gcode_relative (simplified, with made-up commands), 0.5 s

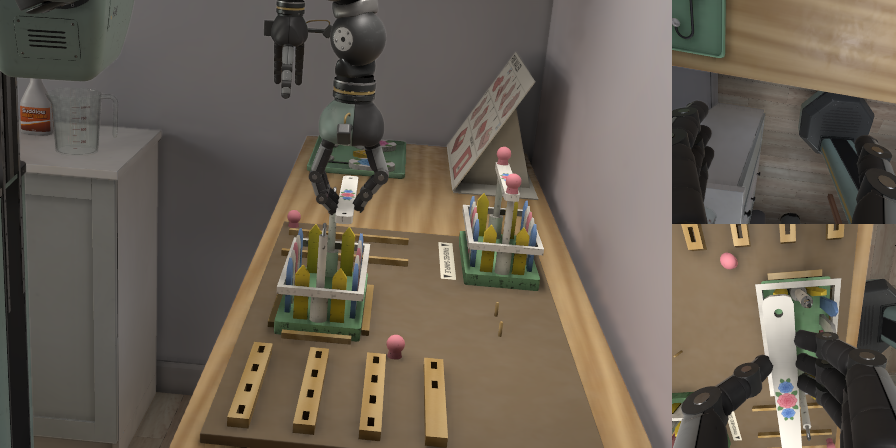R 515 -304 206, 0 0 -100, -100 8 0, 19, tips 0 -19 145, 23 18 146, 0 18 147, -23 18 146. L 406 425 229, 0 0 -100, 0 -100 0, 126, tips 0 76 145, 23 -74 147, 0 -74 147, -23 -74 147. Base. Camera 451 -1675 631, 4 95 -32, 100 -2 7

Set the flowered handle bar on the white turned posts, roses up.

T1 G91 G1 X-6.9 Y-4.1 Z-0.5 A-0.2 B-0.1 C-0.7 S3.8
T2 G91 G1 X0.3 Y-0.1 Z-0.1
